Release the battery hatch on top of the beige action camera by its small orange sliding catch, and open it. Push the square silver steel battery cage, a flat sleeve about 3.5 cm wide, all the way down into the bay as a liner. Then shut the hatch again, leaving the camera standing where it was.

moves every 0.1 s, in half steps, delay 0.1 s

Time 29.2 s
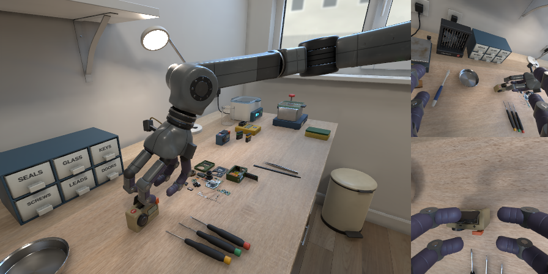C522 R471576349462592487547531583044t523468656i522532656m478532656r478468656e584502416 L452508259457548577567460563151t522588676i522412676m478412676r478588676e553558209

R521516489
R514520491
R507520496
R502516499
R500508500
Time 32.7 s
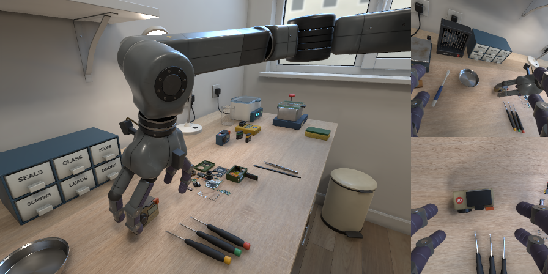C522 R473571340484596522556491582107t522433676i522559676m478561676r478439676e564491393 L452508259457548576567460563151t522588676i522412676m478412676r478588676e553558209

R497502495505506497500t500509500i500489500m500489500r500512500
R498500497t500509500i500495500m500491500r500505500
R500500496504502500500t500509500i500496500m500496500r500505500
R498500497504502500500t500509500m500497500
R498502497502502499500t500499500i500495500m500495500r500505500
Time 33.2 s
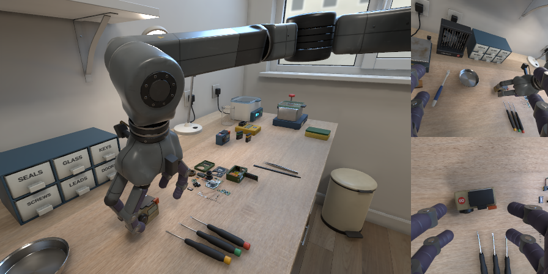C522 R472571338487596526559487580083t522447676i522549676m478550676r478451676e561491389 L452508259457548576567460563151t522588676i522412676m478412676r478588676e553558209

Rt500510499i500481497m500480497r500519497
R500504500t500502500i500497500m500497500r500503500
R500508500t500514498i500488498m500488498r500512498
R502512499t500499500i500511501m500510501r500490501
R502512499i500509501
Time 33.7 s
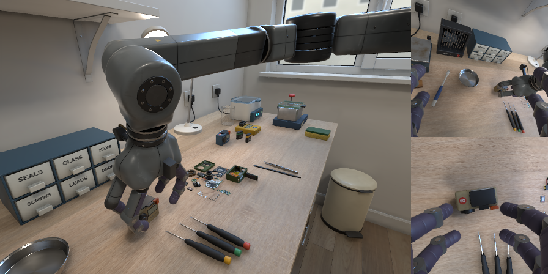C522 R472573338487596526560486579061t522457675i522538675m478538675r478462675e561492388 L452508259457548577567460563151t522588676i522412676m478412676r478588676e553558209

R500510500
R501510502
R501510502
R500510500m500501500
R500508500
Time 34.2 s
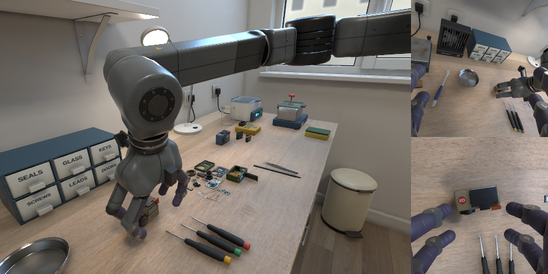C522 R472576338487596526560486579077t522452676i522548676m478548676r478452676e561493388 L452508259457548577567460563151t522588676i522412676m478412676r478588676e553558209

R500506500
hold
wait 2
Rt500508500i500492500m500492500r500508500
Rt500512500i500488500m500488500r500512500
Rt500512500i500488500m500488500r500512500
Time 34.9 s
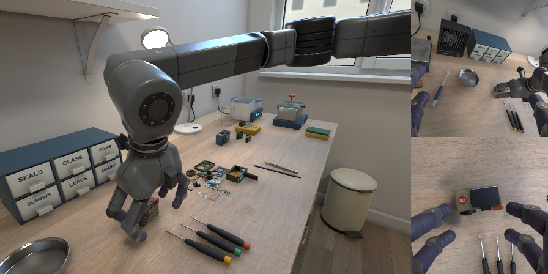C522 R472577338487596526559486579074t522453676i522547676m478547676r478453676e561493388 L452508259457548577567460563151t522588676i522412676m478412676r478588676e553558209

Rt500502499i500496499m500496499r500504499
Rt500512497i500480495m500484496r500516496
Rt500524493i500464489m500470490r500530490
Rt500530491i500458485m500466487r500534487
R500500500t500526492i500464488m500480492r500520492
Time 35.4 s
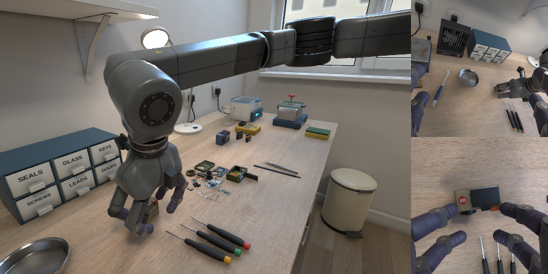C522 R472577338487596526559486579057t522461675i522538675m478517670r478483670e561493388 L452508259457548577567460563151t522588676i522412676m478412676r478588676e553558209

Rt500527493i500463489m500493499r500507499
Rt500521496i500472493m500505505r500495505
Rt500515498i500478495m500511506r500489506
Rt500510498i500482496m500514505r500486505
Rt500507499i500485497m500514504r500486504
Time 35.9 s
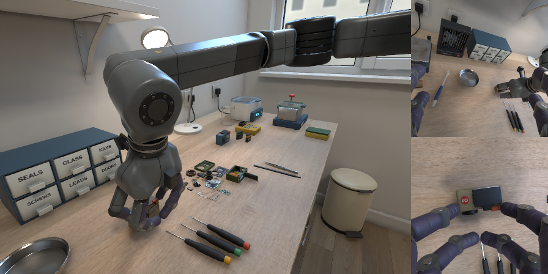C522 R472577338487596526559486579057t522463676i522539676m478515671r478486671e561493387 L452508259457548577567460563151t522588676i522412676m478412676r478588676e553558209

R502500503t500505499i500489498m500512503r500488503
R504500507t500504499i500491499m500509502r500490502
R506500510t500504499i500492499m500507501
R506500513t500506499i500491498m500503500r500497500
R504500510t500510498i500487497m500497499r500504499
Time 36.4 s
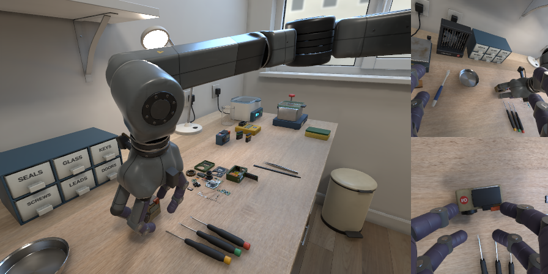C522 R473577340487596526559486579058t522462676i522539676m478530675r478470675e562493389 L452508259457548577567460563151t522588676i522412676m478412676r478588676e553558209

R502500503t500514497i500481496m500490498r500510498
Rt500517497i500477495m500486497r500513497
Rt500516497i500478496m500491498r500509498
Rt500512498i500481497m500499500r500501500
Rt500506499i500490499
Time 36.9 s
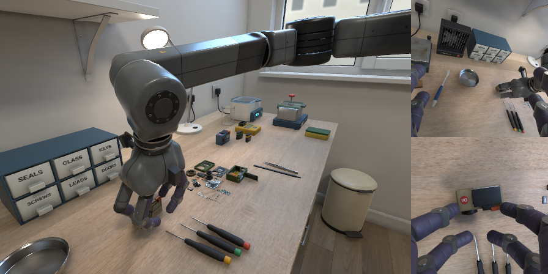C522 R473577340487596526559486579057t522463676i522539676m478518672r478482672e562493390 L452508259457548577567460563151t522588676i522412676m478412676r478588676e553558209

Rt500499500i500500499m500503501r500497501
Rt500498499i500501499m500503500r500497500
Rt500497499i500503499m500504500r500496500
Rt500497500i500504500m500505500r500495500
Rt500493500i500508500m500514501r500486501
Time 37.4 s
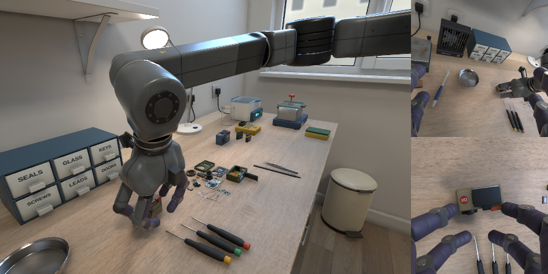C522 R473577340487596526559486579062t522460676i522541676m478523673r478477673e562493390 L452508259457548577567460563151t522588676i522412676m478412676r478588676e553558209

Rt500486500i500515500m500526502r500474502
Rt500487500m500526503r500474503
Rt500492500i500507500m500519502r500481502
Rt500498500i500501500
Rr500496500
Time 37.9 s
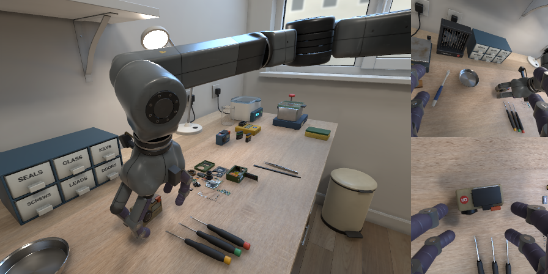C522 R473577340487596526559486579091t522445676i522555676m478552676r478448676e562493390 L452508259457548577567460563151t522588676i522412676m478412676r478588676e553558209

hold
Rm500501500
hold
hold
R500498500
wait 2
R501486502
R501464502
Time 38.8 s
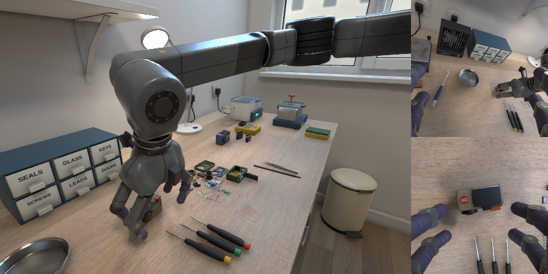C522 R473576340487596526560486579090t522445676i522555676m478554676r478446676e562493390 L452508259457548577567460563151t522588676i522412676m478412676r478588676e553558209

R505448497501500502500
R513446494502498503500
R522450491502496511500
R535456485504492521500
R547458480505490527500
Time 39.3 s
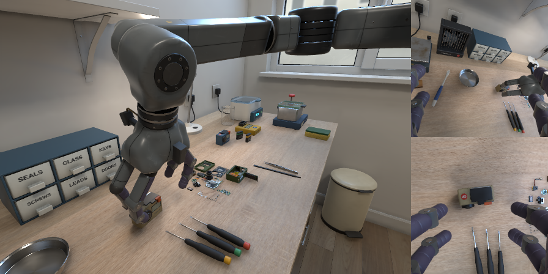C522 R476564339483595527559488580090t522445676i522555676m478554676r478446676e564487394 L452508259457548577567459563151t522588676i522412676m478412676r478588676e553558209

R553458479506488529500
R553458479508488528500
R550460478508488528500
R539470483504492521500
R518486491501496509500
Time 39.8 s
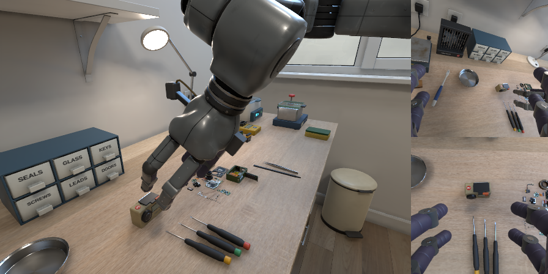C522 R490551333452583528550500586090t522445676i522555676m478554676r478446676e573475406 L452508259457548577567460563151t522588676i522412676m478412676r478588676e553558209

hold
hold
R500500500
hold
hold
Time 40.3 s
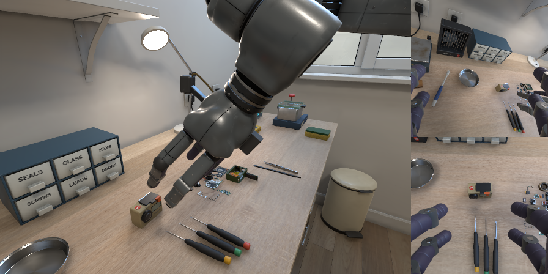C522 R491550332450582528550500587090t522445676i522555676m478554676r478446676e573475406 L452508259457548577567460563151t522588676i522412676m478412676r478588676e553558209

hold
hold
hold
hold
hold
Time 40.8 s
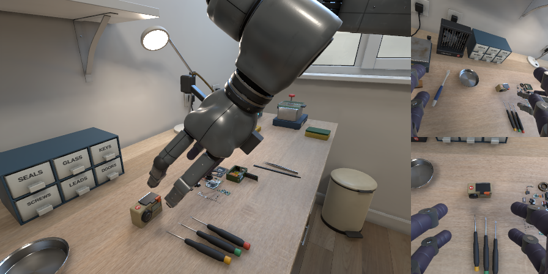C522 R491550332450582528550500587090t522445676i522555676m478554676r478446676e573475406 L452508259457548577567460563151t522588676i522412676m478412676r478588676e553558209

hold
hold
hold
hold
hold
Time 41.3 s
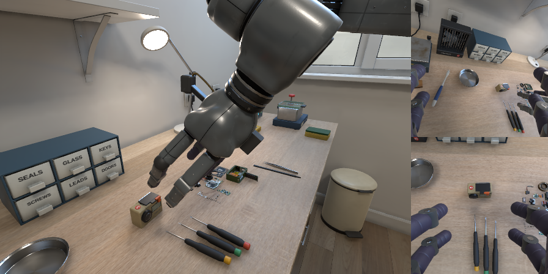C522 R491550332450582528550500587090t522445676i522555676m478554676r478446676e573475406 L452508259457548577567460563151t522588676i522412676m478412676r478588676e553558209

done
